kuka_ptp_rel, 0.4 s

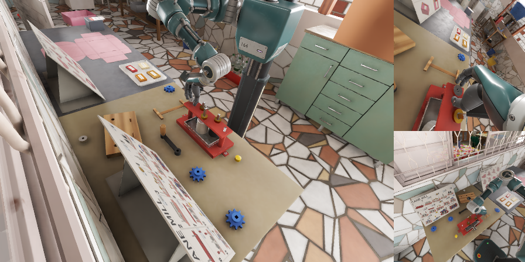R joints 99 15 -112 104 104 -104 -163, 406 -43 122, 0 0 -100, -36 -93 0, 35, tips 15 22 124, 24 71 125, 6 72 125, -10 40 66, -21 39 59. Torso joints 711. Base. Camera 913 372 592, -58 -41 -71, -67 74 11

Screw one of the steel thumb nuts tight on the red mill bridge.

PTP_REL {A1 0.15, A2 0.17, A3 -0.01, A4 1.49, A5 -2.08, A6 -0.10, A7 -3.02}
GRIP(22.1)
SET_thumb({thumb_x 0.1, thumb_y 3.2, thumb_z 0.0})
SET_index({index_x 0.3, index_y -4.1, index_z 0.3})
SET_middle({middle_x 0.0, middle_y -4.6, middle_z 0.0})
